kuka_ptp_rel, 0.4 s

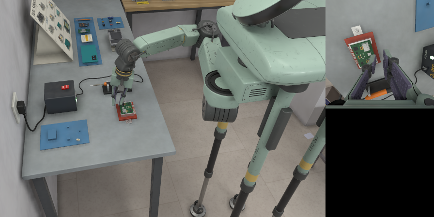R joints 107 101 -78 128 -82 85 -53, 544 -260 69, 17 -8 -98, 95 -23 19, 16. Torso joints 592. Base. Camera 661 719 921, -23 -70 -67, -97 25 6

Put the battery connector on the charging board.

PTP_REL {A1 -4.59, A2 0.51, A3 0.45, A4 6.18, A5 -12.12, A6 -5.68, A7 38.38}
